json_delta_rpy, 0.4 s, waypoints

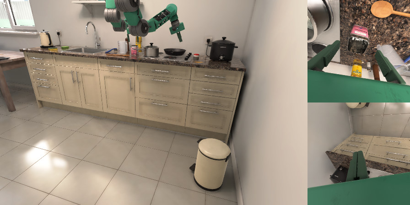R 397 -177 1135, 36 -18 -92, -71 58 -39, 0. L 381 637 1076, 20 17 -96, -64 77 0, 104. Base. Camera -606 -1290 1271, 51 76 -41, 84 -55 2

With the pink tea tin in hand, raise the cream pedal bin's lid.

{"right": {"position": {"x": 0.2, "y": 0.1, "z": 0.1}}, "left": {"position": {"x": 33.4, "y": 24.9, "z": -99.9}, "rotation": {"roll": 0.2, "pitch": 0.5, "yaw": -0.5}}}
